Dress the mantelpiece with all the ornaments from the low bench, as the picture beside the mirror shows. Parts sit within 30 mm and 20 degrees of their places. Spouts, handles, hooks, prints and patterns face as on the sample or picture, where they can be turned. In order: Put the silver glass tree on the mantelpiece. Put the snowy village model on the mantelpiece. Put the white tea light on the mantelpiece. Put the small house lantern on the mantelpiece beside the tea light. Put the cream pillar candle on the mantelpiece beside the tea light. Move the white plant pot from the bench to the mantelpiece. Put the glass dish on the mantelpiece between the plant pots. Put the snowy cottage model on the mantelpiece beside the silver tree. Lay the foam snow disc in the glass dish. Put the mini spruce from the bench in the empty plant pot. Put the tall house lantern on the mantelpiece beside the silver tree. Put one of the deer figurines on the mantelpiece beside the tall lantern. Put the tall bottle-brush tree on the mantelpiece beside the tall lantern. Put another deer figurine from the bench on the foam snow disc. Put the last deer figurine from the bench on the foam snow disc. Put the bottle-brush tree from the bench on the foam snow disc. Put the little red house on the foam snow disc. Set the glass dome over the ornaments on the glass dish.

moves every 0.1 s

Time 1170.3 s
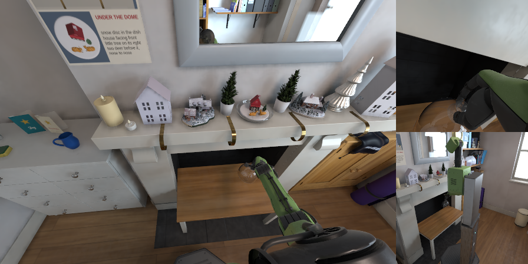C545 R589698371493598521555487582011t516534624i523563625m505557625r490543556e575625274 E486545

B500500449
B500500442
B500500435
R500498499 B500500429
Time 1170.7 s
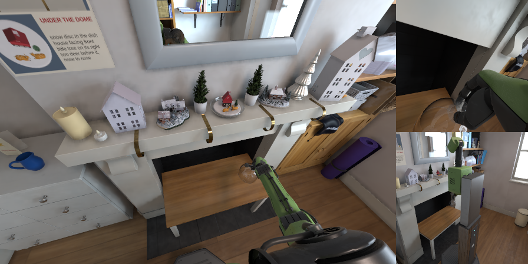C545 R589698371493598521555486582011t516534624i523563625m505557625r490543556e574625275 E486545

Rt499518494m501492497 B500500425
B500500423
B500500423
R500499500 B499500423
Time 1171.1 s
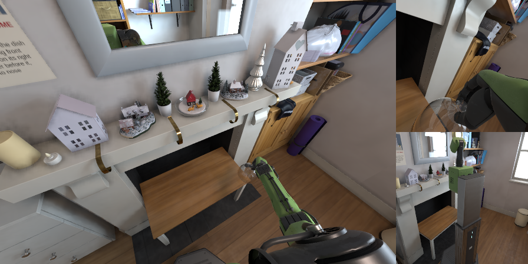C545 R589698371493598521555486582011t515534624i524563625m506557625r490543556e574625275 E486545

B499500425
B500500428
B500500434
R499499500 B500500442
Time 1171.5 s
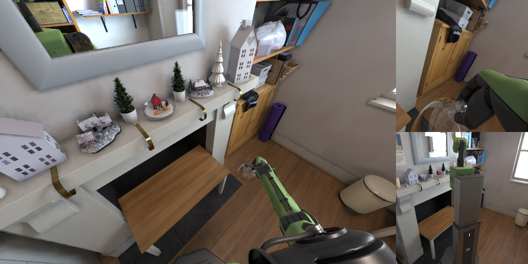C545 R589698371493598521555486582011t515534624i524563625m506557625r490543556e574625274 E486545

B500500450
B500500459
R499499501 B500500468
B500500479
